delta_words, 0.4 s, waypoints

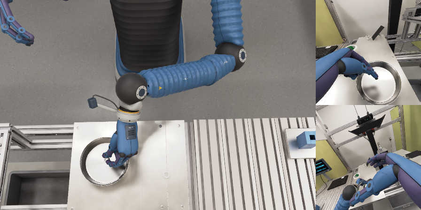R -258 597 462, 80 39 -46, -47 -8 -88, 116, tips 15 -27 139, 23 111 142, 6 111 142, -11 111 137. L -151 925 200, -49 82 -30, -39 10 91, 3, tips 17 -25 144, 15 -47 141, 6 -37 70, -9 -35 59. Camera 995, 0 93 37, 100 0 0

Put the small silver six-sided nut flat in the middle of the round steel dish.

R right 1 up 1 tipaway 0 L left 7 down 34 away 2 tipaway 0 close 3t498495500i501507497m500500498r500501500
